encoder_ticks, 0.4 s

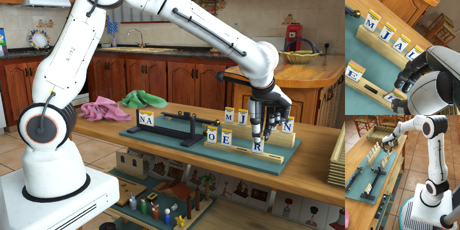R joints 49 21 100 31 48 -91, 544 -385 84, 1 0 -100, 100 0 1, 23, tips 21 44 177, 34 88 178, 9 89 178, -14 57 94, -30 56 85. Torso joints 395. Camera -351 -650 425, 79 54 -29, 56 -83 -1
2609,2285,3188,2406,2596,1011,23,21,44,177,34,88,178,9,89,178,-14,57,94,-30,56,85,395

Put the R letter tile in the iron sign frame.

2608,2282,3191,2407,2594,1012,20,21,47,177,34,86,178,9,86,178,-14,57,93,-30,56,85,395
